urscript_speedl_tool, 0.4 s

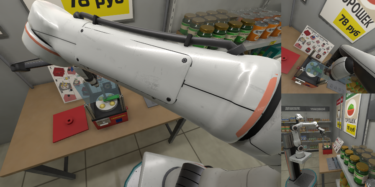R -184 344 354, 4 100 8, -24 -7 97, 0, tips 22 57 176, 24 75 178, 9 64 89, -14 61 80, -31 59 73. Base. Camera 722, 0 77 64, 100 0 0

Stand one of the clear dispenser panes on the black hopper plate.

speedl(in_tool([0.003, 0.000, 0.023, -0.05, -0.04, 0.07]), a=5)
rq_move(255)
set_thumb([0.004, 0.000, 0.001])
set_index([0.000, 0.000, 0.000])
set_middle([0.000, 0.000, 0.000])
set_ring([0.000, 0.000, 0.000])
set_little([0.000, 0.000, 0.000])
set_base([0.000, 0.000, 0.000])
